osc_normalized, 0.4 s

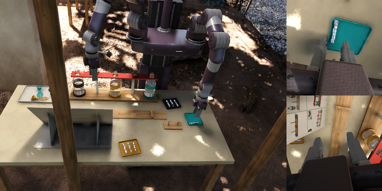R 324 -433 336, 0 0 -100, -94 -33 0, 50. L 359 206 98, 0 0 -100, -99 -10 0, 30. Base. Camera 1399 -313 1071, -77 12 -62, 8 99 10

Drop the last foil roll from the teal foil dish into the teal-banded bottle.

[0.000, 0.000, 0.000, 0.000, 0.000, 0.000, -0.06, 0.002, -0.004, -0.080, 0.002, 0.005, -0.019, 0.61, 0.000, 0.000, 0.000]
